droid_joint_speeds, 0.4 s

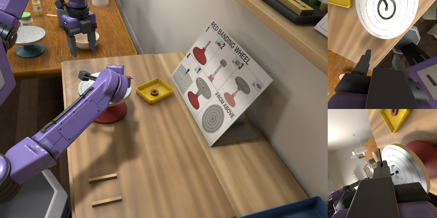R joints 88 26 105 83 -36 -66 63, 533 90 985, -7 87 -50, 4 -49 -87, 4. L joints 157 40 53 109 -7 -109 42, 401 164 1037, 0 0 -100, -70 -71 0, 60. Torso joints 598. Camera 678 -677 1551, 2 75 -67, 100 5 8

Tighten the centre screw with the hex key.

[0.00, 0.00, -0.01, 0.00, 0.00, 0.00, 0.01, 1.00, -0.02, 0.01, 0.03, 0.00, -0.01, -0.02, 0.03, 0.36, 0.000]
